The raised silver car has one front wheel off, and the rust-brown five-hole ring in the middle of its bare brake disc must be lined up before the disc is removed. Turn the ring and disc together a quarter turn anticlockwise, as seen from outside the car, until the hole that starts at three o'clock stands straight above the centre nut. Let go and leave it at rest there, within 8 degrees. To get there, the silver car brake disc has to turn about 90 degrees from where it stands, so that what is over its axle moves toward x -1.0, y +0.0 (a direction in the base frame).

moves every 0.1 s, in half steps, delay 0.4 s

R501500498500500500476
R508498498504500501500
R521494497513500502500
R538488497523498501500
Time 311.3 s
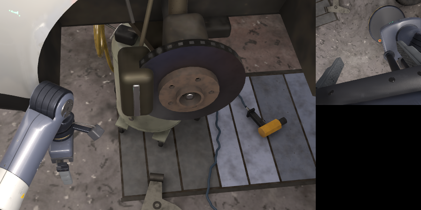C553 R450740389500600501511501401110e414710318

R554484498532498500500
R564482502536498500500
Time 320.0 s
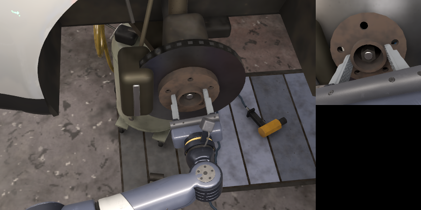C553 R522713420489500599598482511065e448716335

R498498477
R504498452500500500526
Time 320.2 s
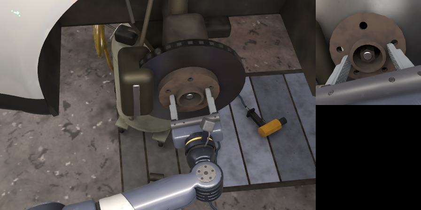C553 R522713420489500599598481511075e449716335

R506498422
R509498405
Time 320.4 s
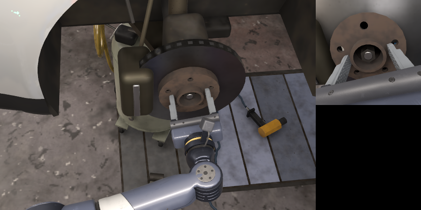C553 R522713420489500599597481511079e448716335

R508498399
R507500411
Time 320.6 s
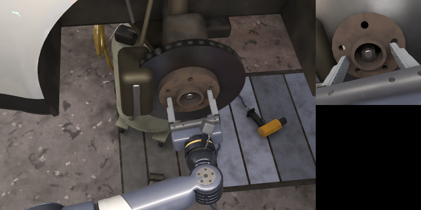C553 R522713417489500599598481511090e448716334

R504500433500500500500
R502498461
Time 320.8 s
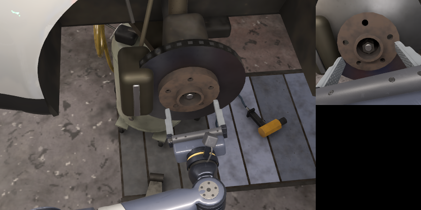C553 R523713408489500599598481511108e447716332

R500498483
hold
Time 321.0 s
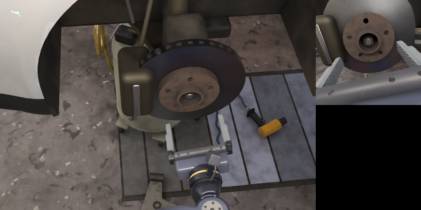C553 R524713398489500599598481511110e447715329

hold
hold
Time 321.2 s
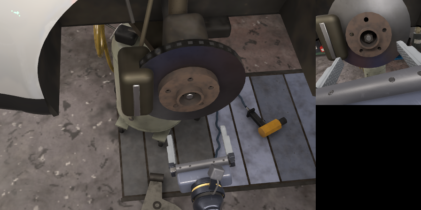C553 R524713392489500599598481510110e447715327

hold
hold
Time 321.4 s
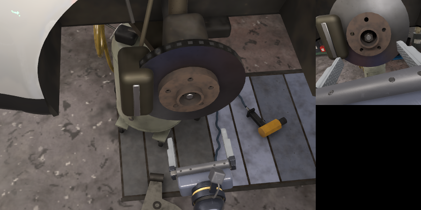C553 R525713391489500599598481511110e447715326

hold
hold
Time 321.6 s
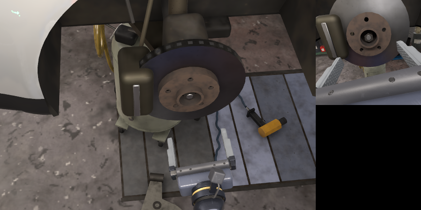C553 R525713391489500599598481511110e447715326

hold
hold
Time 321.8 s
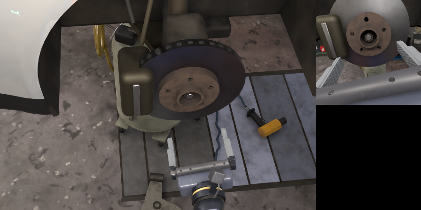C553 R525713391489500599598481511110e447715326

hold
hold
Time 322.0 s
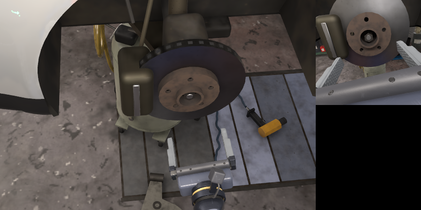C553 R525713391489500599598481511110e447715326

done
